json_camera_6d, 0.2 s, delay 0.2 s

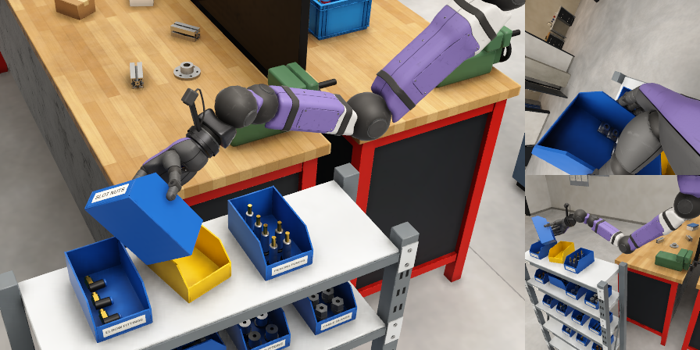R -195 44 1268, -24 72 -66, -80 24 55, 93, tips 14 -10 122, 21 105 118, 4 100 123, -12 106 119, -28 103 97. Base. Camera 2246, 2 -78 -62
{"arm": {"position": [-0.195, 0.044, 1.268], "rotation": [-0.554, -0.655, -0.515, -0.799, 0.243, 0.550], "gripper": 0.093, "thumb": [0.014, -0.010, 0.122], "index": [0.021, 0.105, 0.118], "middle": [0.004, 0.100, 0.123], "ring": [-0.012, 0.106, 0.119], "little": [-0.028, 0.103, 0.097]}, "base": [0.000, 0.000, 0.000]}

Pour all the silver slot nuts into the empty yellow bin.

{"arm": {"position": [-0.189, 0.033, 1.288], "rotation": [-0.516, -0.765, -0.385, -0.833, 0.343, 0.435], "gripper": 0.082, "thumb": [0.014, 0.020, 0.122], "index": [0.020, 0.079, 0.123], "middle": [0.005, 0.088, 0.124], "ring": [-0.012, 0.099, 0.122], "little": [-0.028, 0.103, 0.097]}, "base": [0.000, 0.000, 0.000]}
